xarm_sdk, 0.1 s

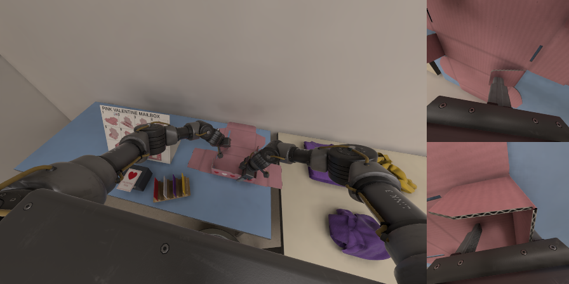R 507 -49 16, 4 34 -94, -100 3 -3, 73. L 657 65 50, 44 -27 -86, 3 96 -28, 0. Base. Camera 118 16 776, 60 14 -79, 23 -97 0
right.set_servo_cartesian([507.0, -49.0, 16.0, -178.2, 20.1, -91.0])
right.set_gripper_position(564)
left.set_servo_cartesian([657.1, 65.3, 50.1, -161.7, 25.4, -173.7])
left.set_gripper_position(0)
base.move(0.0, 0.0, 0.0)

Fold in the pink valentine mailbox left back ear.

right.set_servo_cartesian([509.4, -48.5, 4.9, -180.0, 20.0, -91.4])
right.set_gripper_position(573)
left.set_servo_cartesian([654.2, 78.5, 81.2, -166.8, 25.6, -180.4])
left.set_gripper_position(1)
base.move(-0.1, 0.0, 0.0)
